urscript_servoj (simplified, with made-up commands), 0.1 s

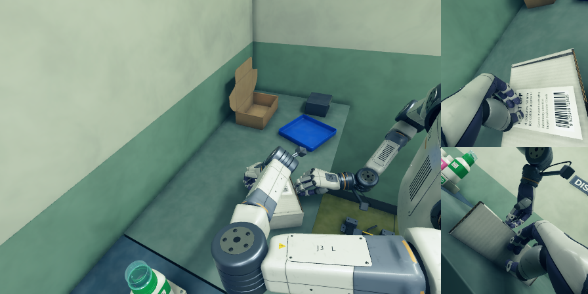R joints 1 56 -68 124 99 47 -76, 379 -119 825, 71 24 -66, 56 36 74, 16, tips 15 31 124, 24 62 125, 6 62 124, -10 40 66, -22 39 60. L joints 78 21 -99 106 43 -66 69, 497 -43 875, -5 3 -100, -89 46 5, 13, tips 15 -34 124, 20 -62 126, 4 -63 126, -13 -60 122, -28 -62 109. Torso joints 702. Base. Camera 284 508 1564, 43 -64 -64, -87 -49 -9
right: servoj([0.0175, 0.9719, -1.1804, 2.1615, 1.7272, 0.8185, -1.3215])
right: rq_move(212)
right: set_thumb([0.015, 0.031, 0.124])
right: set_index([0.024, 0.062, 0.125])
right: set_middle([0.006, 0.062, 0.124])
right: set_ring([-0.010, 0.040, 0.066])
right: set_little([-0.022, 0.039, 0.060])
left: servoj([1.3593, 0.3616, -1.7261, 1.8501, 0.7553, -1.1479, 1.2093])
left: rq_move(221)
left: set_thumb([0.015, -0.034, 0.124])
left: set_index([0.020, -0.062, 0.126])
left: set_middle([0.004, -0.063, 0.126])
left: set_ring([-0.013, -0.060, 0.122])
left: set_little([-0.028, -0.062, 0.109])
set_torso([0.702])
set_base([0.000, 0.000, 0.0000])

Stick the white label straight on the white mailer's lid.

right: servoj([0.0200, 0.9734, -1.1788, 2.1599, 1.7304, 0.8156, -1.3181])
right: set_middle([0.007, 0.063, 0.125])
right: set_little([-0.021, 0.039, 0.059])
left: servoj([1.3407, 0.3324, -1.7317, 1.8668, 0.7415, -1.1818, 1.2443])
left: rq_move(211)
left: set_thumb([0.015, -0.035, 0.125])
left: set_index([0.021, -0.068, 0.127])
left: set_middle([0.004, -0.063, 0.127])
left: set_ring([-0.013, -0.060, 0.121])
set_base([0.000, 0.000, -0.0001])
